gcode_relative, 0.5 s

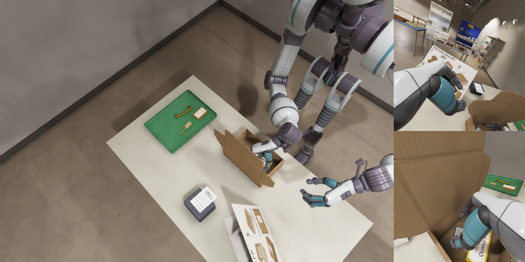R 608 63 859, 47 28 -84, 48 -88 -2, 40, tips 22 17 153, 22 99 154, 9 55 79. L 603 315 1081, 22 -79 -57, -96 -27 -1, 32, tips 21 -32 153, 30 -84 155, 6 -85 154. Base. Camera 1093 352 2291, -25 -41 -88, -74 67 -10

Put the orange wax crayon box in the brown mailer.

T1 G91 G1 X-29.7 Y-113.6 Z55.3 A4.2 B-5.0 C-6.5 S40.5
T1 M100 (index) 0.1 -1.1 0.0
T1 M100 (middle) 0.0 -0.3 12.2
T2 G91 G1 X0.0 Y0.0 Z0.0 A0.0 B0.0 C0.0 S32.4
